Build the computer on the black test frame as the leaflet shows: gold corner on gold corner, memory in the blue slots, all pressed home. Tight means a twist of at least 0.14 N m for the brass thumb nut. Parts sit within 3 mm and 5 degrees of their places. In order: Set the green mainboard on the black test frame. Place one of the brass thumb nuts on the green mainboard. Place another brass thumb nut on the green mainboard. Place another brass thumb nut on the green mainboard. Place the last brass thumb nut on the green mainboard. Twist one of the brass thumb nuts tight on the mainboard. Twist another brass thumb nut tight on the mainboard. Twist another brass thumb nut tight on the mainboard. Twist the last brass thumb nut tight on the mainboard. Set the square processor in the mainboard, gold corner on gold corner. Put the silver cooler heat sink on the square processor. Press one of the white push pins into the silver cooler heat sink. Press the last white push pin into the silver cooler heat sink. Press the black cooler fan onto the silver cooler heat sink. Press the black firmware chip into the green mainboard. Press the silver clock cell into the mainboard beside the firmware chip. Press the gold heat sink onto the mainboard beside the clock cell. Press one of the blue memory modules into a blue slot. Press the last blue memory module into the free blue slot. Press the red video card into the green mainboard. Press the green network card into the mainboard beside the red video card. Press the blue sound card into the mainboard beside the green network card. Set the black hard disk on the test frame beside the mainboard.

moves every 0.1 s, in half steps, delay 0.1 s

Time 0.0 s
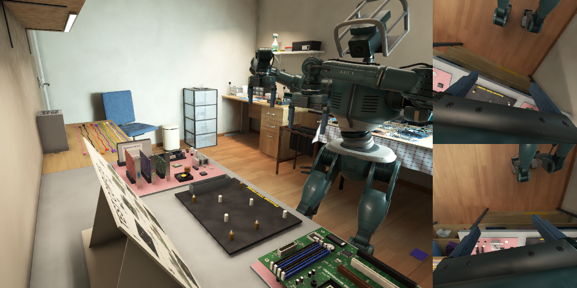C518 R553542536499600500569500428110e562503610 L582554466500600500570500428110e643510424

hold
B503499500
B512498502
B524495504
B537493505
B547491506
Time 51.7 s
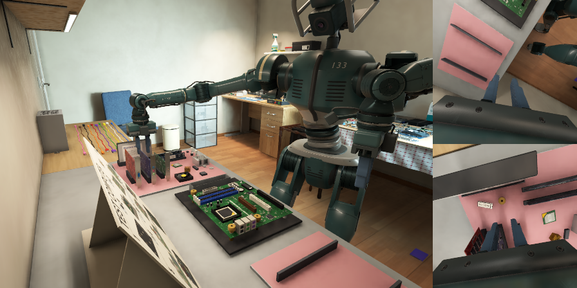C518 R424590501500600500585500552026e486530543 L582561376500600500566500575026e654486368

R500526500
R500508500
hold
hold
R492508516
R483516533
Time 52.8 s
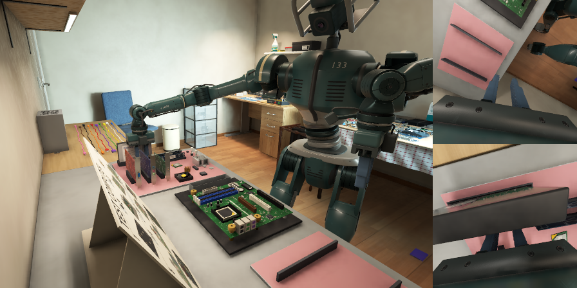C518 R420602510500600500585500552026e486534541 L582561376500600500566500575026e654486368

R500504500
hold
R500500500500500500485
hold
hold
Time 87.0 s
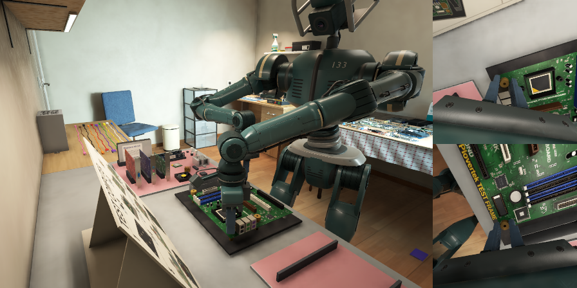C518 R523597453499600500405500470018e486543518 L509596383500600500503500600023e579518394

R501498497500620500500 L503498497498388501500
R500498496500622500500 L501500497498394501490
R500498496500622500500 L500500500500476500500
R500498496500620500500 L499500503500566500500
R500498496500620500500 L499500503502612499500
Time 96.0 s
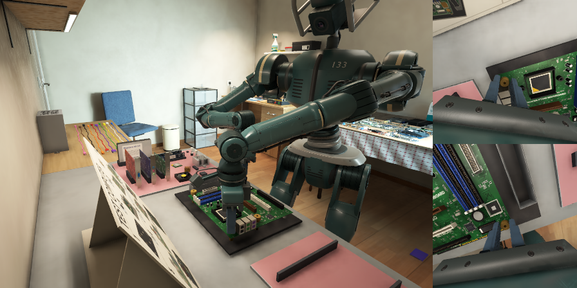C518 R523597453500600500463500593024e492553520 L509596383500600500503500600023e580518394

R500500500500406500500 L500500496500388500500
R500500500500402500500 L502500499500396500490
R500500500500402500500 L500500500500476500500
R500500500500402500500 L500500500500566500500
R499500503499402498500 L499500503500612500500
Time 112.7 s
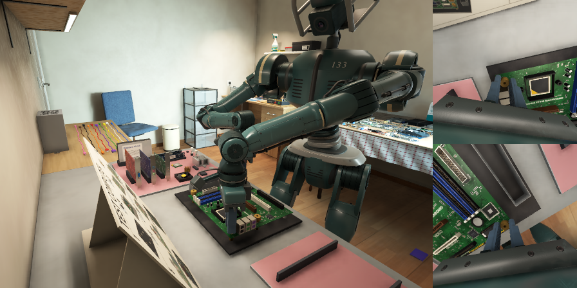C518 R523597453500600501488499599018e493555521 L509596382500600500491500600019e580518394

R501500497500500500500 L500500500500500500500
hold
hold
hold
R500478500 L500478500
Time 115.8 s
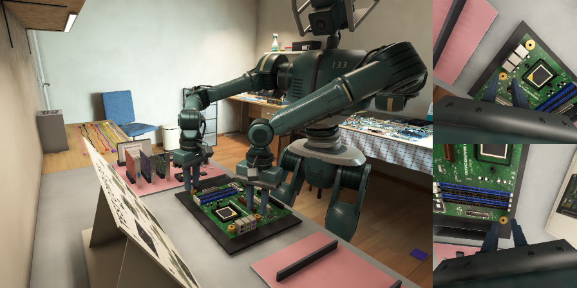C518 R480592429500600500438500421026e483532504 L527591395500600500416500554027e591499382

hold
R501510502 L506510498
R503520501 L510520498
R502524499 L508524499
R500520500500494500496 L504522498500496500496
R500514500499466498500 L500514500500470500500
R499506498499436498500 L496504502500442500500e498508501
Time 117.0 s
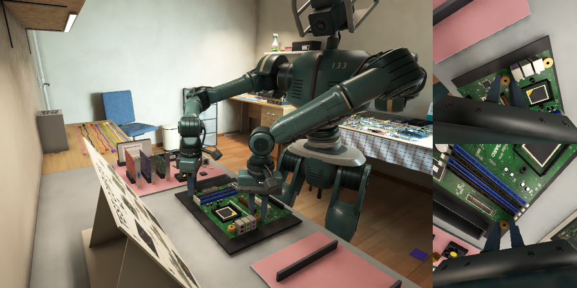C518 R481597429500600500479500402019e484533503 L528596395500600500402500517019e591502382

R501498502500622500500 L506498498500620500500
R503498501500622500500 L503498497500620500500
R503498501501622502500 L503498497500622500500
R504498498501622502500 L502498495502622499500
R504498498501622502500 L500498496502606499510
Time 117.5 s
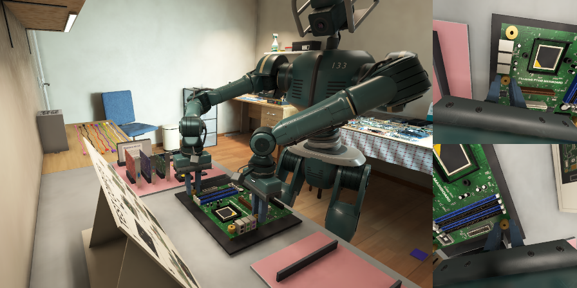C518 R481597430500600500404500473019e484536504 L529596394500600500468500595019e594506379

R505498496498622501500 L500498500500522500504
R505498496498622501500 L500498504500432500500
R504496494500620500500 L500500504500388500500e492484508
R504496494500604500510 L500502504500380500500
R501496497500522500504 L498500505498380501500
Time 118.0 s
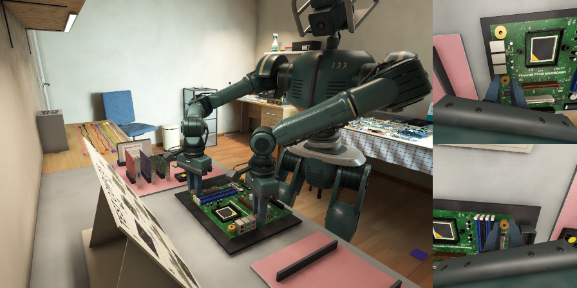C518 R483597430500600500433500575019e486540504 L529596394500600500466500594023e594506379

R500498500498434501500 L497500503498378501500
R495502504500388500500 L496500502500378500500
R495500504500378500500 L494500502500394500490
R494500502500380500500 L498500501500478500500
R496500500500380500500 L504500498500568500500
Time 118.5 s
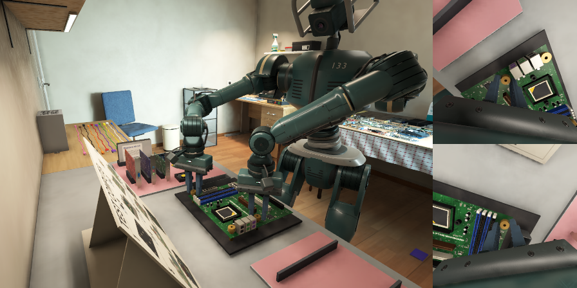C518 R482597430500600500407500536023e485538504 L528596395499600500401499515019e591503381

R496502500500378500500 L506500498500612500500
R496500500500378500500 L505500496500620500500
R495500498500380500500 L503500497502622499500
R497500497500380500500 L502500495502622499500e503506497
R498500496500378500500 L500500496500622500500
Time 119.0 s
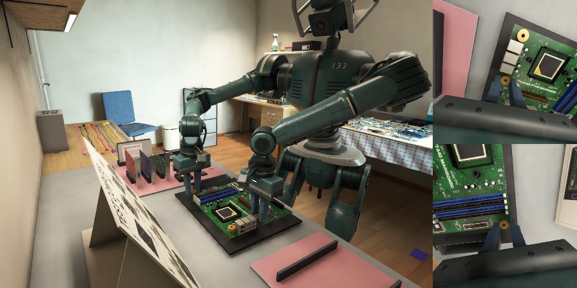C518 R481597430500600500426500433023e484535504 L529596394500600500448500586019e594506379

R498500496500394500490 L500500496500604500510
R499500498500476500500 L500500500500522500504
R501500502500564500500 L500500504500434500500
R501498502498610501500 L500500504500388500500
R503498501498618501500 L497500503500380500500
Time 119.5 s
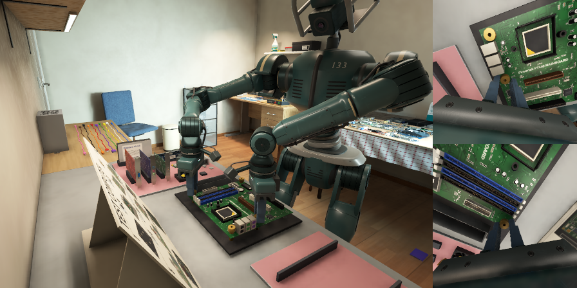C518 R481597429500600500461500408018e484533503 L529596394500600500488500599023e594507379

R503498501498618501500 L497500503498378501500
R504498500500618500500 L497500503498378501500
R504498498500618500500 L497500503500378500500e488482512
R504498498498618501500 L496500502500396500490
R505498496498618501500 L497500499500478500500
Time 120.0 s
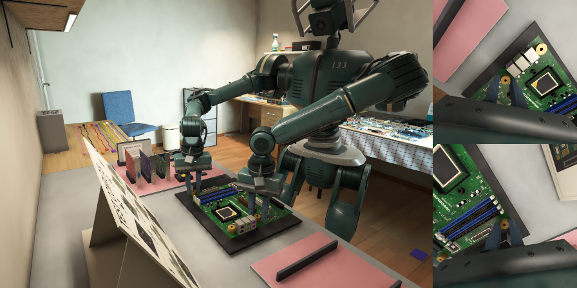C518 R482597430500600500400500491018e485537504 L528596395500600500406500533023e592504381

R505498496500618500500 L504500498500566500500
R504498494500618500500 L506500498500612500500
R504498494500610500500 L505500496500622500500
R502498495500570500500 L503500497502622499500
L502500495502620499500
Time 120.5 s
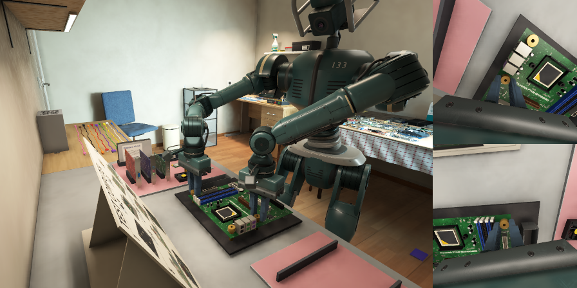C518 R483597430500600500436500577018e486540504 L529596394500600500423500564019e593505380

L500500496500620500500
L500500496501604502510
L500500500501524502504
L499500503500434500500e495490504
L498500505499388498500
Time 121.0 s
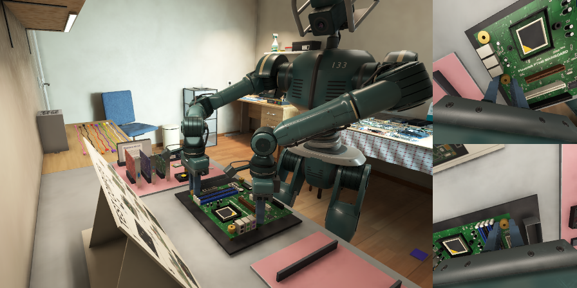C518 R483597430500600500454500589018e487541504 L529596393500600500506500600023e595508378

L498500505500380500500
L499502503500378500500e490488508
L497500503500378500500
L494500502499378498500
L496498502499396498490
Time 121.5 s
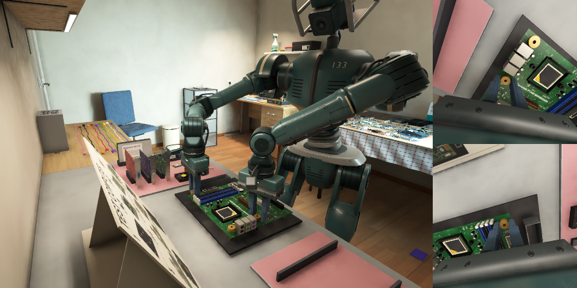C518 R483597430500600500454500589018e487541504 L528596394500600500415499553023e592505380

L500500500500478500500
L504500498501566502500
L504500498501610502500
L504500498500618500500
L503500497500618500500
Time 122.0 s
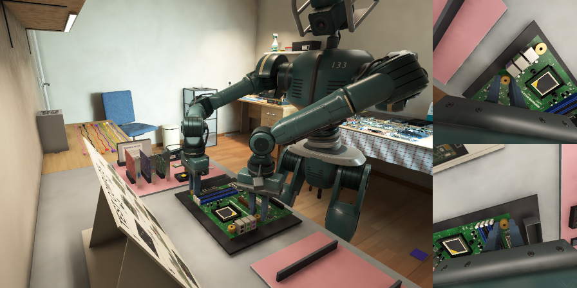C518 R483597430500600501454500589018e487541504 L528596394500600500416500554019e593505380

L503500497500618500500e507504495
L500498496502620499500
L500498496502612499500
L499498498501570502500
L500498500501526502500
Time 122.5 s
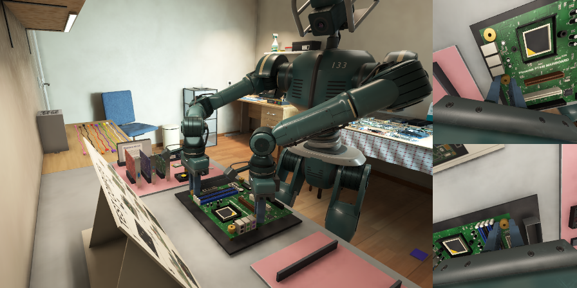C518 R483597430500600501454500589018e487541504 L529596393501600500498500600019e594508379

hold
hold
R499498498498452501510
R498498501498404501504
R497500503500382500500
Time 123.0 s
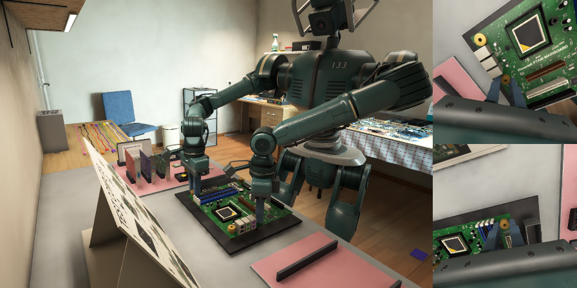C518 R483597429500600500443500582024e486540504 L529596393500600500519500598019e595508378

R495500504500382500500
R496500502500382500500
R496500502500382500500
R496500502500382500500
R496500500500382500500 L500498500502492499510
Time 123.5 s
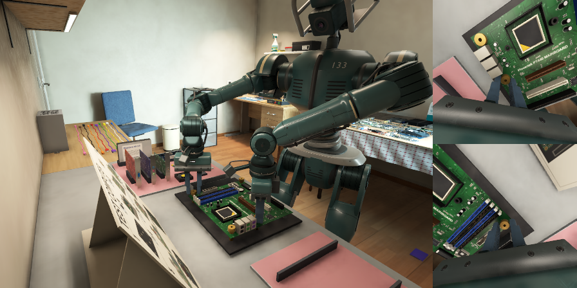C518 R482597430500600500401500488022e485536504 L529596393500600500519500598019e595508378

R495500498500384500500 L499498503500452500504
R497500497500384500500 L500500504500408500500
R498500496500382500500 L500502504500386500500e492484508
R498500496500398500490 L500502504500382500500
R499500498500480500500 L498500505500382500500
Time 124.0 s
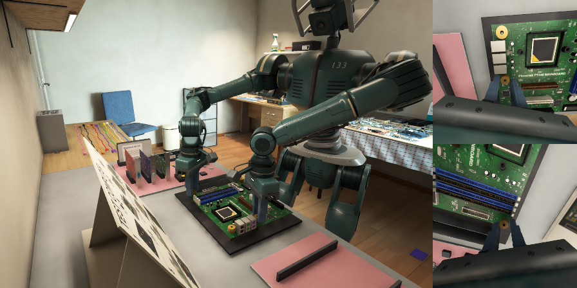C518 R481597429500600500463500407022e484533503 L529596394500600500464500593023e594506379

R501500502500568500500 L497500503500382500500
R503500503500612500500 L496500502499380498500
R503500503500620500500 L496500500499396498490
R504500500498620501500 L498500501500480500500
R504500500498622501500 L504500498500568500500
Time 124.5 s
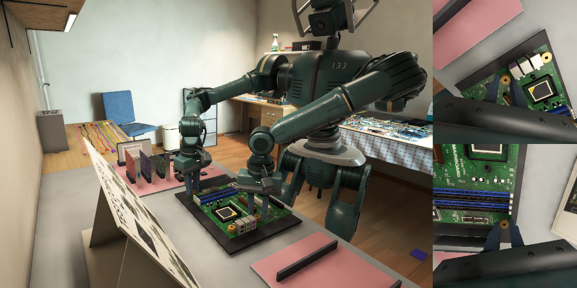C518 R481597430500600501425500434019e484535504 L528596395500600500401500515022e591504381

R506500498498622501500 L506500498500612500500
R506498498500622500500 L505500496501620502500
R505498496500622500500 L503500497503622501500
R504498494498622501500 L502500495502622499500
R504498494498622501500 L500500496500622500500e507508495
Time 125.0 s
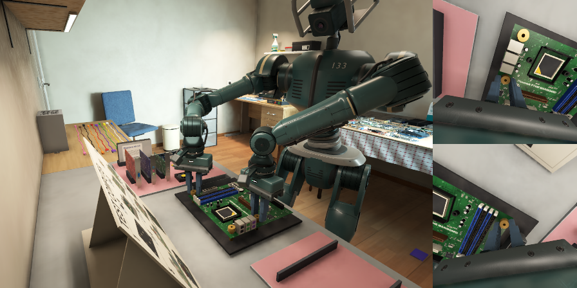C518 R482597430500600501408500539018e485538504 L529596394500600500448500586019e594507379

R503498492498604501510 L500500496501604502510
R500498496500522500504 L500500500500522500504
R498500501500432500500 L501500502500434500500
R495500504500388500500 L498498505500388500500e492482508
R495500504500380500500 L498500505500378500500
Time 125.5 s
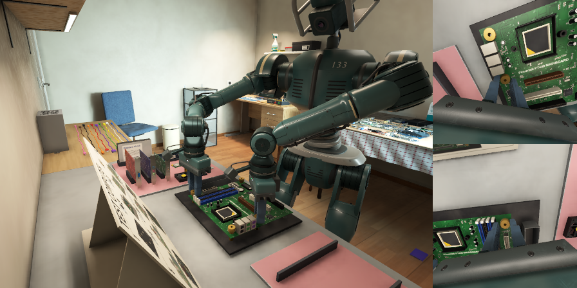C518 R483597429500600500431500573023e486540504 L529596393500600500488500599023e594508379

R496500502500378500500 L498500505499378498500
R496500500500378500500 L497500503500380500500
R494500500500378500500 L496500502498380501500
R496500500500378500500 L496500502499394498490
R495500498500380500500 L498500501500478500500
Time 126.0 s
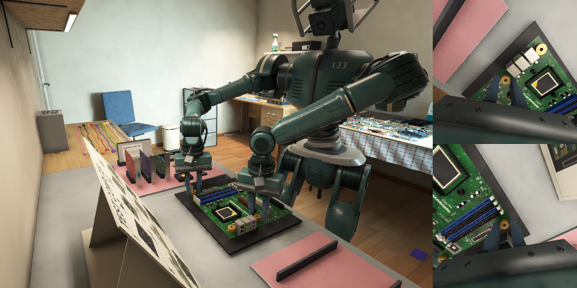C518 R482597430500600500402500481022e484536504 L528596394499600500410499543023e592504381

R497500497499380498500 L502500499500568500500
R498500496499380498500 L505500496500612500500
R498500496500394500490 L505500496500620500500
R499500498500476500500 L502500495500620500500
R501500502500566500500 L502500495502622499500e507506495
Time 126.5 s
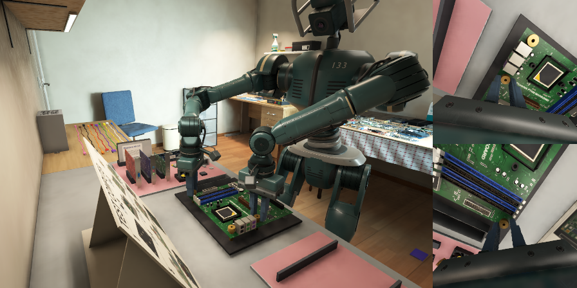C518 R481597429500600500480500402022e484533503 L529596394500600500431500572019e593506380

R501500502500614500500 L500500496502622499500
R503500501500624500500 L498500496503606501510
R503500501500624500500 L498500501501522502504
R504500500498624501500 L499500503500432500500
R504500498501624502500 L500500504500388500500
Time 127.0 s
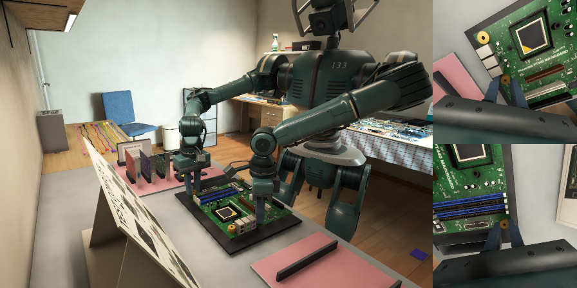C518 R481597430500600500412500452019e484535504 L529596393500600500506500600023e595508379

R506500498500624500500 L500500504500380500500e490484508
R505500496498622501500 L498500505500380500500
R505500496498622501500 L495500504500378500500
R504498494500622500500 L496500502500378500500
R504498494500606500510 L497500499499394498490
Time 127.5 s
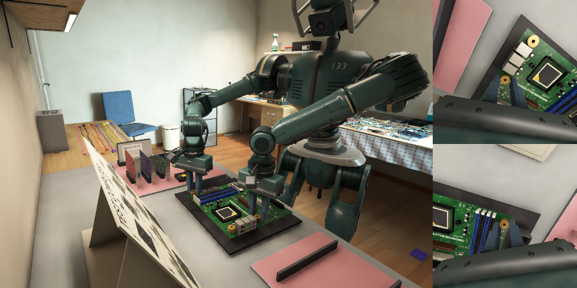C518 R482597430500600500418500558019e485539505 L528596395499600500415499553023e593505380

R500498496500522500504 L498500501500478500500
R498500501500432500500 L502500499500568500500
R495500504500388500500 L506500498500612500500
R495500504500380500500 L506500498500620500500
R496500502500380500500 L503500497500622500500
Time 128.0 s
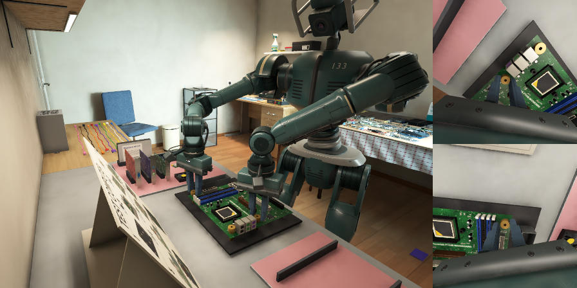C518 R482597429500600500424500565023e485539504 L528596394500600500411500546019e593505380

R496500500498378501500 L503500497502622499500e505506496
R496500500500378500500 L502500495502620499500
R496500500500378500500 L500500496502604499510
R495502498500380500500 L500500500500522500504
R495500498500380500500 L502500504500434500500
